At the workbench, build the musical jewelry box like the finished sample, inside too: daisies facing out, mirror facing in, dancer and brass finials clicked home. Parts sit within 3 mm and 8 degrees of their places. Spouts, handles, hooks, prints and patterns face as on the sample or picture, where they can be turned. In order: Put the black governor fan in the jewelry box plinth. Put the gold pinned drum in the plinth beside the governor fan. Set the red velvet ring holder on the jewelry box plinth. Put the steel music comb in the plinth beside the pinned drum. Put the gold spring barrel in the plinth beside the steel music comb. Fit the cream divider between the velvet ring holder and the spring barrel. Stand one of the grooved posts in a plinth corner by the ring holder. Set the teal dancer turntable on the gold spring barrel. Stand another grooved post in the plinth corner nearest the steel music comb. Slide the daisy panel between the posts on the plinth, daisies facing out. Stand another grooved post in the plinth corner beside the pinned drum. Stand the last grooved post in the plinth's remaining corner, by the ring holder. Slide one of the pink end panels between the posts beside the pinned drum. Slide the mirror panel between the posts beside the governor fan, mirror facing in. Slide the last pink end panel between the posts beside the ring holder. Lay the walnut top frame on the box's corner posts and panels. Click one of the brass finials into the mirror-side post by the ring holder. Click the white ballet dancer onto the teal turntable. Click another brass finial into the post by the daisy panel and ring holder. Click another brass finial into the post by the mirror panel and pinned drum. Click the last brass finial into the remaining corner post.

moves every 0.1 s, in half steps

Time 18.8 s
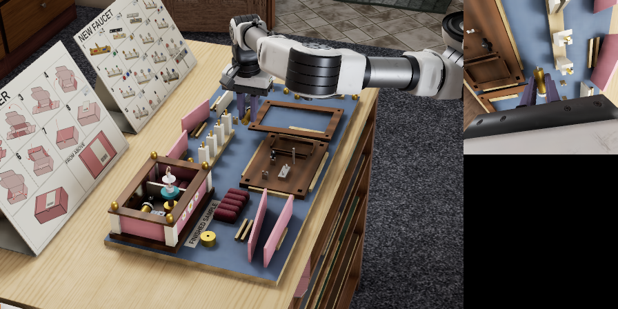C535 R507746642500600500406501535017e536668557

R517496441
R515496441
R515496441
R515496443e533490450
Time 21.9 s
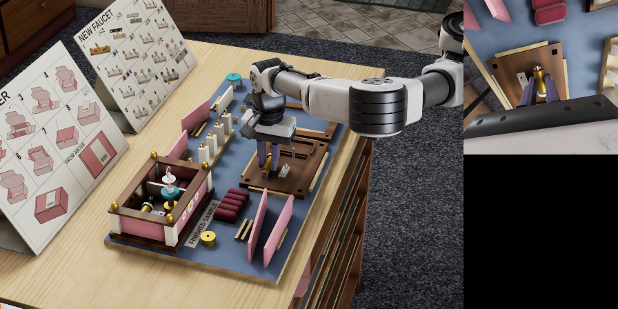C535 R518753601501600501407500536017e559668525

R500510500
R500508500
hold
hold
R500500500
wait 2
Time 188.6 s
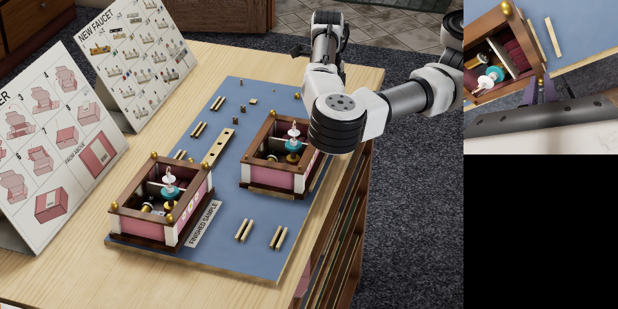C535 R550738628500600500553500585013e544683537

R500512500
R500512500
R500512500
R500512500
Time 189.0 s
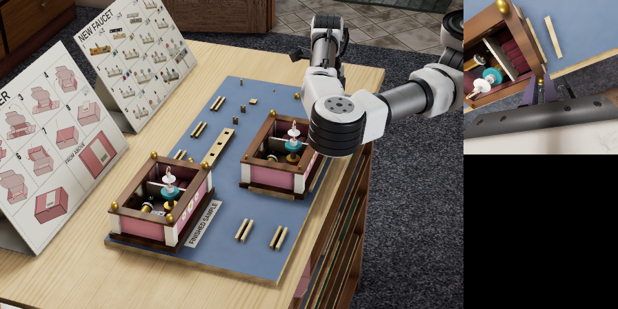C535 R550741628500600500553500585013e544684537

R500512500
R500512500
R500516500
R500518500
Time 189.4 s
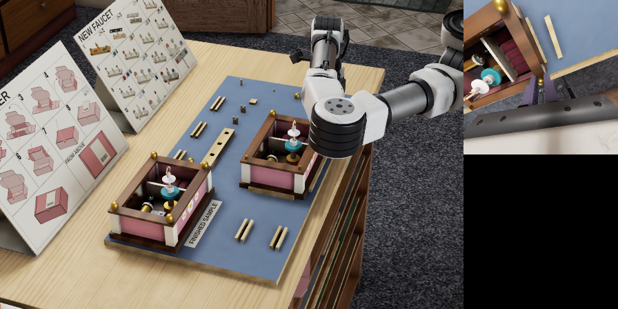C535 R550742628500600500553500585013e544685537

R500524500
R498502500
hold
R498502500
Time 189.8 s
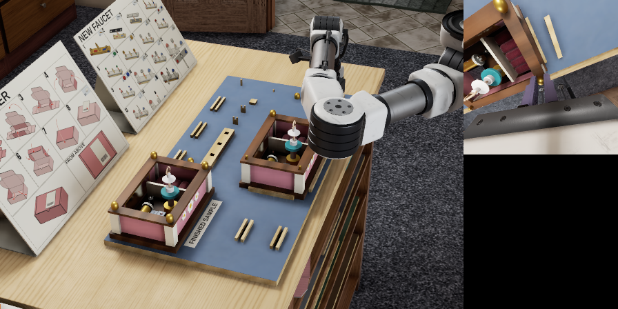C535 R550742628501600500553500585014e544685537

hold
hold
hold
R500500500
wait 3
R500500500500500500510
R500500500500500500508
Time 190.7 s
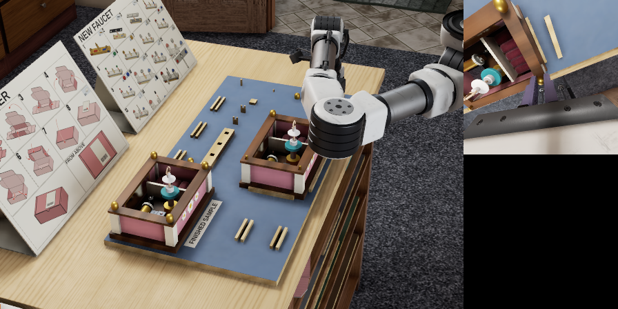C535 R550742628500600500553500585013e544685537

hold
hold
R500496500
R500488500
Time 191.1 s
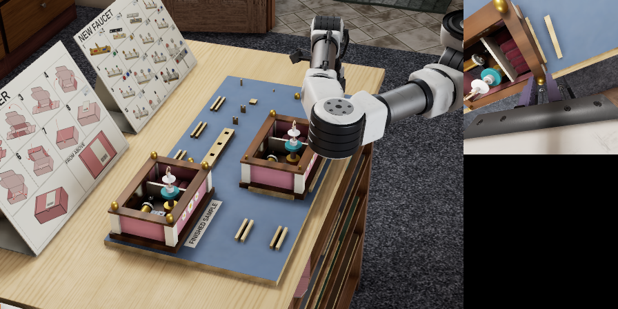C535 R550741628500600500553500585021e544685537

R499474504500500500507
R498460512
R495460529
R491480556
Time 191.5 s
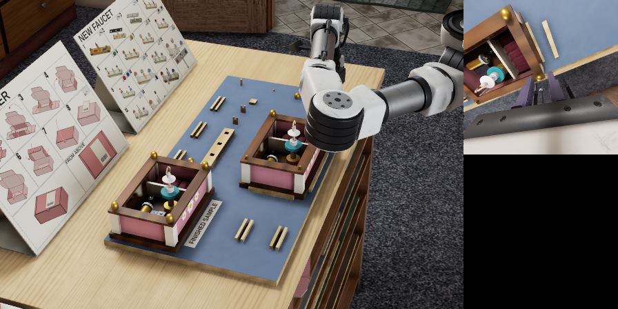C535 R549735630500600500553500585028e542682540

R487504581
R482522602
R480528615e450502619
R481530619e458502620
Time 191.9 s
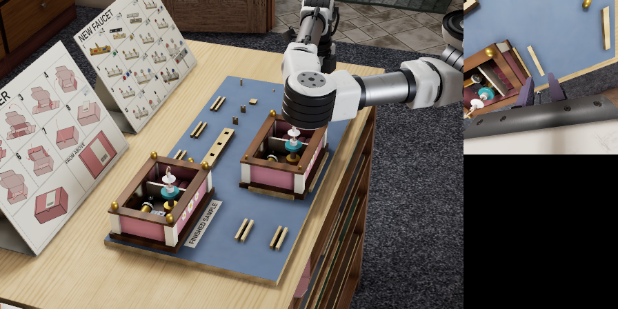C535 R547737646500600499553500585028e532682560

R481530621
R481532619
R480532617
R481532610
